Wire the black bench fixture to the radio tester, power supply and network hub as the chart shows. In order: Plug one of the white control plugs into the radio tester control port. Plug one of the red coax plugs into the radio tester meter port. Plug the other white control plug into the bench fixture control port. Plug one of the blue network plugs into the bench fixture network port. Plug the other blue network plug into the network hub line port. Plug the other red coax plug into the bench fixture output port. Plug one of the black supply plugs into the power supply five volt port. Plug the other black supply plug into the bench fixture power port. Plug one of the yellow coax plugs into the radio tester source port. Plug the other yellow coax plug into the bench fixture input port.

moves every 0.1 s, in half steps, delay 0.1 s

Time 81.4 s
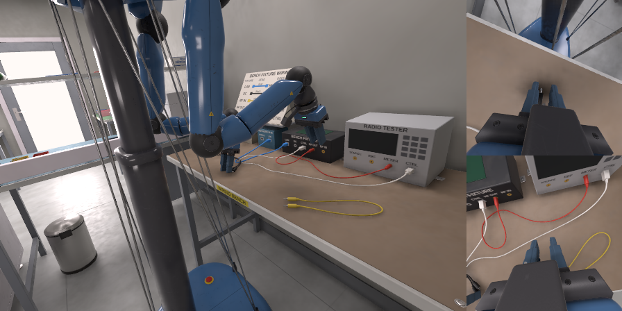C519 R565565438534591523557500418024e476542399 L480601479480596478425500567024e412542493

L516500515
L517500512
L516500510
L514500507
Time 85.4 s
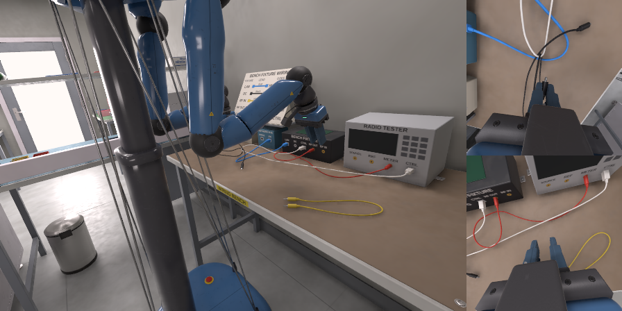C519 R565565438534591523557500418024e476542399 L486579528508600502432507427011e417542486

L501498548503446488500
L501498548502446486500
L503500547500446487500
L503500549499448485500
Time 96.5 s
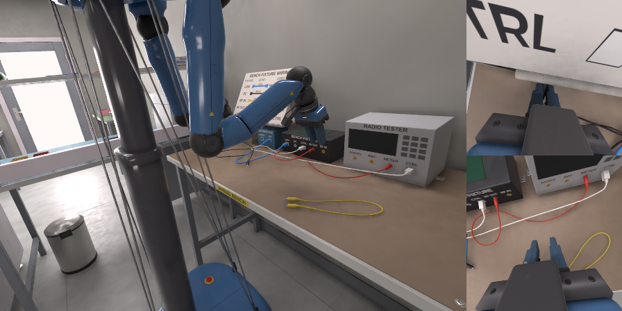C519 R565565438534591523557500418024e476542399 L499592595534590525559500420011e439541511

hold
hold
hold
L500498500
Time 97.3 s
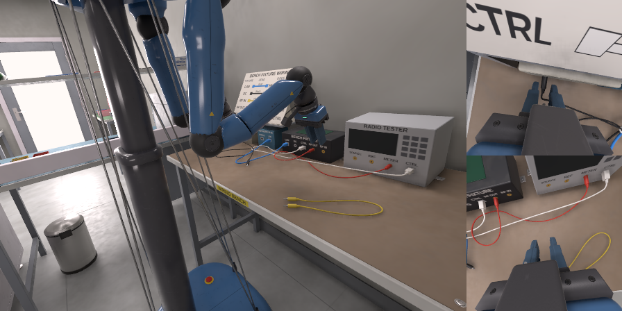C519 R565565438534591523557500418024e476542399 L497587592534591525558501418024e438541509

L499474423503540516500
L503482426502548519500
L503488432502552519500
L504494438502554519500
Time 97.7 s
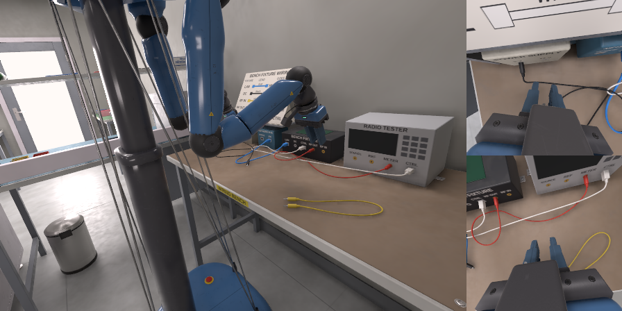C519 R565565438534591523557500418024e476542399 L497581576529594517528509405024e435543503

L506496442501554517500
L505496445499554516500
L503496445498554514500
L504496447497554512500
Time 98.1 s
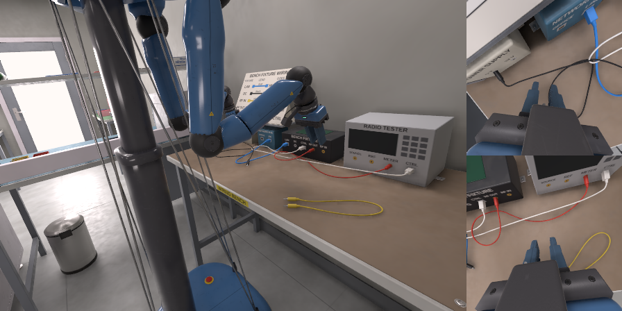C519 R565565438534591523557500418024e476542399 L498581563521597507486510402024e435543500

L504498447497556512500
L505500449496556511500
L505500449495554509500
L505500449493554508500
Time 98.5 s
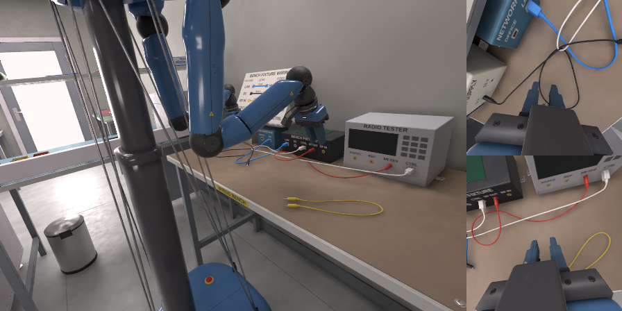C519 R565565438534591523557500418024e476542399 L499580552514599498445506417024e435543499

L505500449493554503500
L505500449494554501500
L507502448495556498500
L508502447496556495500
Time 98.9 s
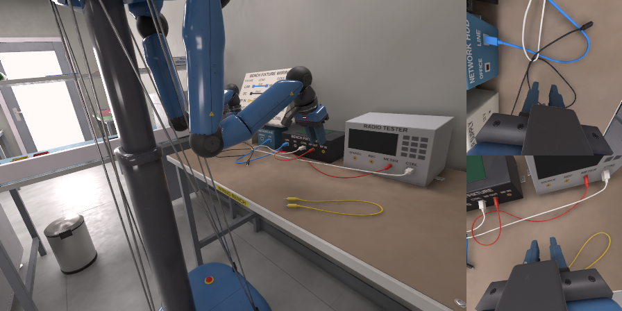C519 R565565438534591523557500418024e476542399 L500580540508599489415501447024e435543499

L508502447495554494500
L509504445494554492500
L509506440493554490500
L508508437491554491500
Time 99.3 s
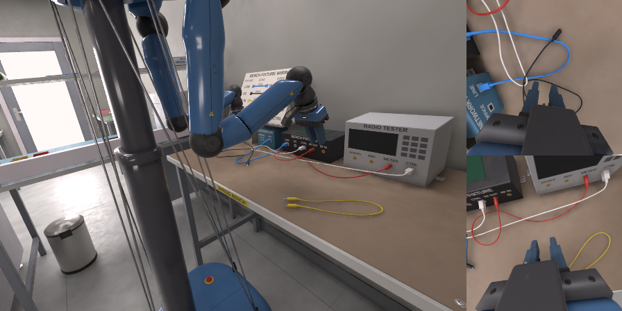C519 R565565438534591523557500418024e476542399 L502581528507598482401505487024e434543496

L509512430488554493500
L511516424487552495500
L511524420487540502500
L509530421487526510500
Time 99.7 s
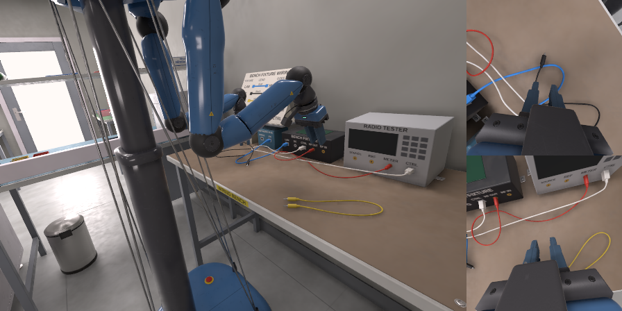C519 R565565438534591523557500418024e476542399 L505585512502596472404510527024e432543495

L505528436491514513500
L502524457494506512500
L501514479496502506500
L501504493
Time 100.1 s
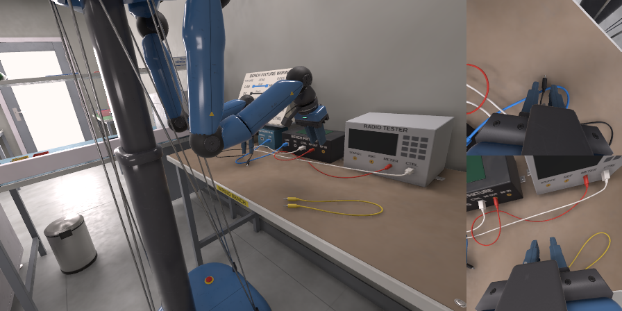C519 R565565438534591523557500418024e476542399 L506591499490594466407503536024e435543495

L500500500
hold
hold
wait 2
L502498499
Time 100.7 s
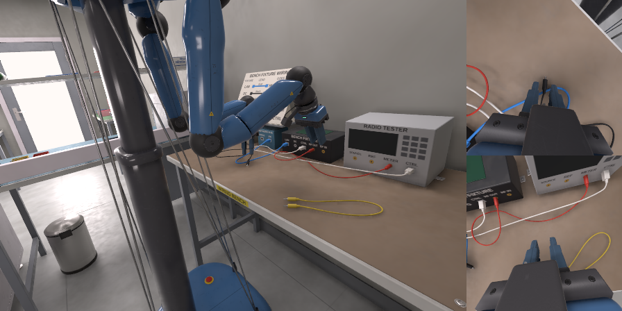C519 R565565438534591523557500418024e476542399 L506591499490593466407503536024e436543495

hold
hold
L501508502511498499500
L499516503521494497496
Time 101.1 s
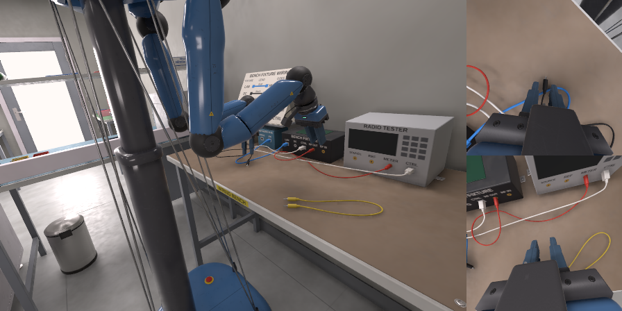C519 R565565438534591523557500418024e476542399 L506591499490594467407503536024e436543495

L496520502530492493500
L496522500533492491494
L498524501529494491500
L499526503523496493500
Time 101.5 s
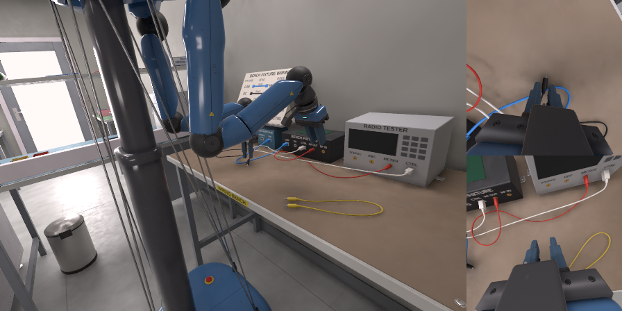C519 R565565438534591523557500418024e476542399 L506596499496599488405500531018e430543493

L498526501
L498522501504498498500
L500512500
hold
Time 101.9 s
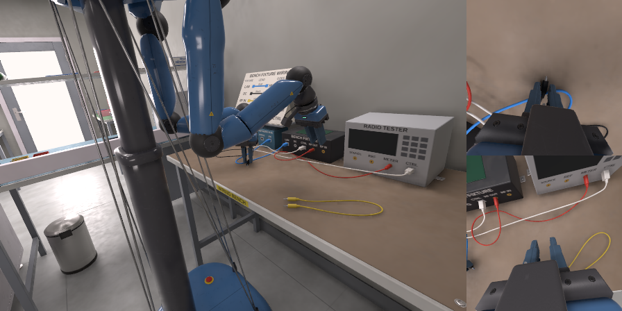C519 R565565438534591523557500418024e476542399 L505601500499600497404500529018e427543493

hold
L497500499500500500482
hold
L500500500
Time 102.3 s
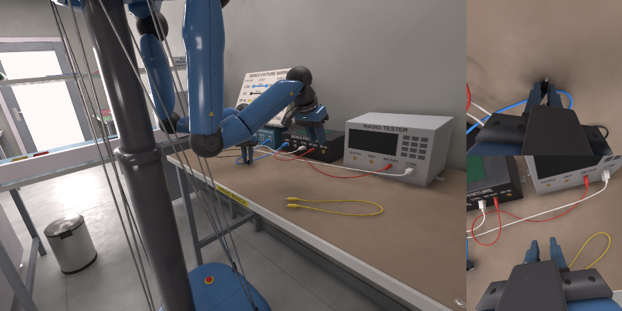C519 R565565438534591523557500418024e476542399 L505601499499600497404500529018e427543493

hold
hold
hold
L500476500
L503452501500496500500
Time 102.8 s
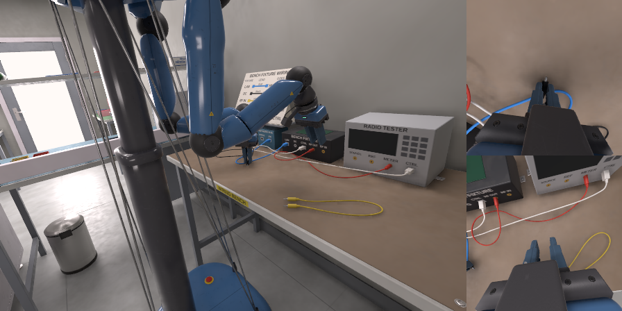C519 R565565438534591523557500418024e476542399 L505601499499600497404500529011e427543493

L513442500502480499500
L522440501502462499500
L528450502504452498500
L529466502503446496500
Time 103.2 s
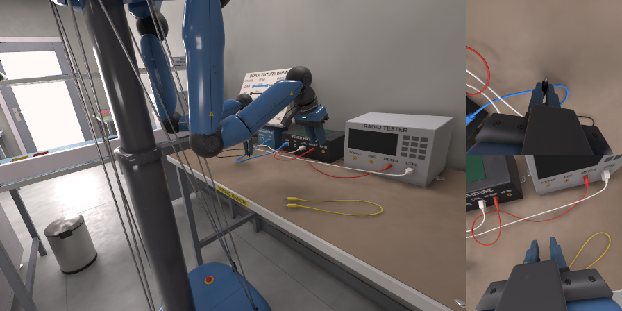C519 R565565438534591523557500418024e476542399 L508589500500600497401501514011e429543493

L529474500502442495500
L529478500504442494500
L529484500502442495500
L529488500502442495500
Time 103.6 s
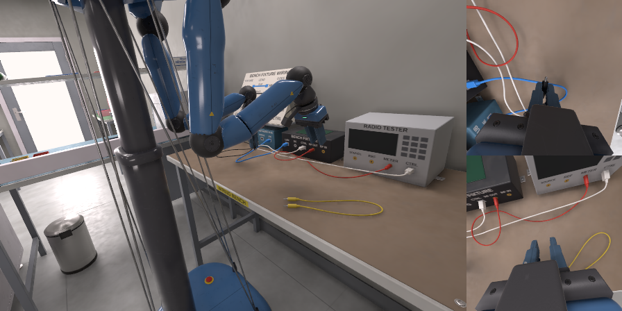C519 R565565438534591523557500418024e476542399 L515583500504600501405504471011e435543493

L530490499501442493500
L530490499501444493500
L529494502499444494500
L529494502498442492500
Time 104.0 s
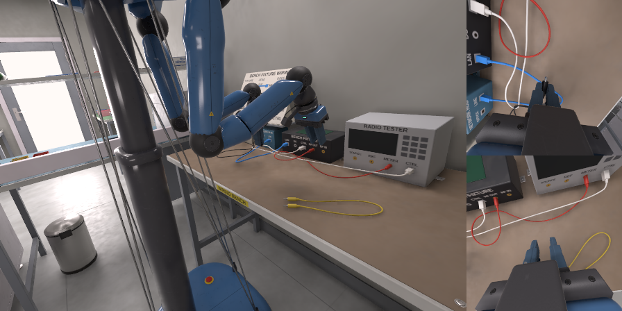C519 R565565438534591523557500418024e476542399 L521580500508600504427509432011e440543493

L529496502498442490500
L529498502498444490500
L529500502498444490500
L529502502498442490500
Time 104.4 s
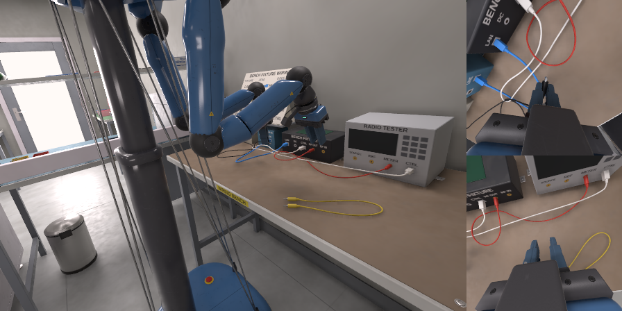C519 R565565438534591523557500418024e476542399 L528580500512599507464511407011e444542493

L532502503497442488500
L533504504497444488500
L533506504495444489500
L536508505494444487500
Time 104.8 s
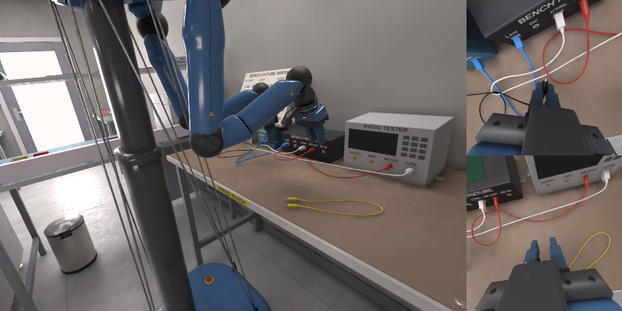C519 R565565438534591523557500418024e476542399 L535581501516598511509510401011e448541493

L538512506494444487500
L544516508494448487500
L556528516495460489500
L568538521498476492500
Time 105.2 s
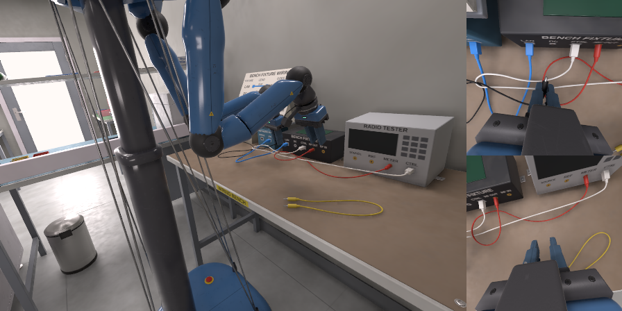C519 R565565438534591523557500418024e476542399 L544583503519597514550503413011e454540493

L556534520500490496500
L536524516
L517512508
hold
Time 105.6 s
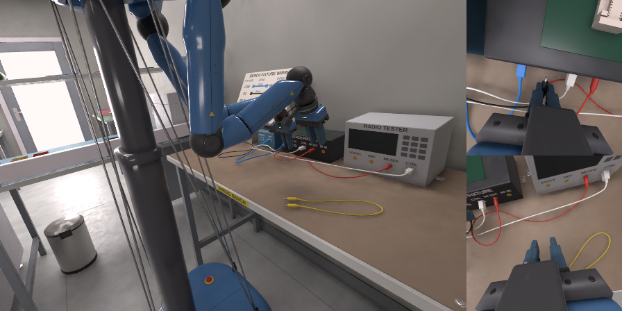C519 R565565438534591523557500418024e476542399 L556591507521597516559501419011e464536494

hold
hold
L500500500
hold
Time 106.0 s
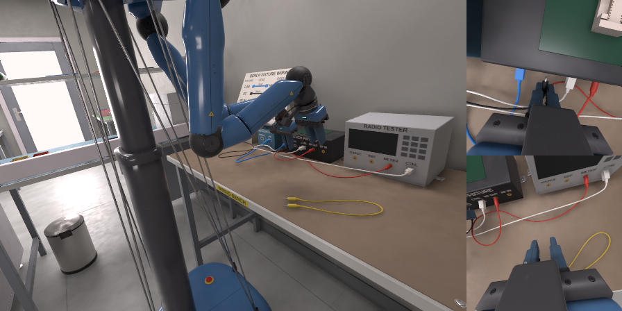C519 R565565438534591523557500418024e476542399 L556591507521596516559500419011e464536494

hold
hold
hold
hold
